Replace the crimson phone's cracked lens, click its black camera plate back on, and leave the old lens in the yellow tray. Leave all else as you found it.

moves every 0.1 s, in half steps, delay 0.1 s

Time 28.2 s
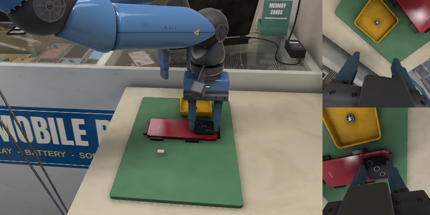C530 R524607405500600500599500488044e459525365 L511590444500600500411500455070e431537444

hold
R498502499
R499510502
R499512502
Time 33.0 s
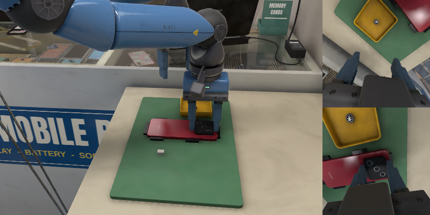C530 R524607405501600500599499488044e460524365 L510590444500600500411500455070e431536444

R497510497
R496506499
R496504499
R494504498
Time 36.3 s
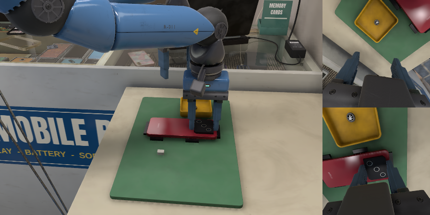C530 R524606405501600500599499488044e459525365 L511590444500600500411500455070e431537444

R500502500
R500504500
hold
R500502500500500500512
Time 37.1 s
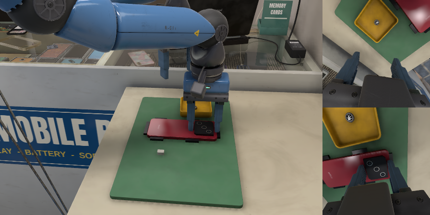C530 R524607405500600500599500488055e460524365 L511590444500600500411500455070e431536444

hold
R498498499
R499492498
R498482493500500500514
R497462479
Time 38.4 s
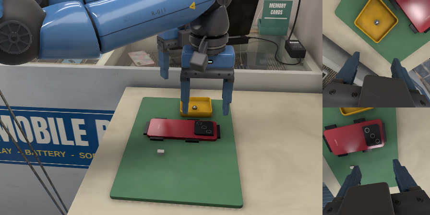C530 R522587391500600500599500488070e451532355 L511590444500600500411500455070e431536444

hold
hold
hold
hold
hold
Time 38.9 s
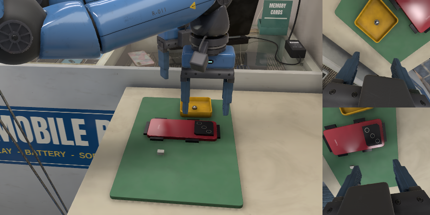C530 R522587392500600500599500488070e451532355 L511590444500600500411500455070e431536444

hold
hold
hold
hold
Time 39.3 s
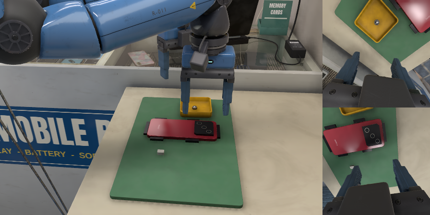C530 R523588392500600499599500488070e451532355 L511590444500600500411500455070e431537444

hold
hold
hold
hold
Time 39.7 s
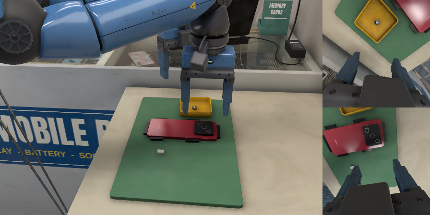C530 R523587392500600500599500488070e451532355 L511590444500600500411500455070e431537444

done
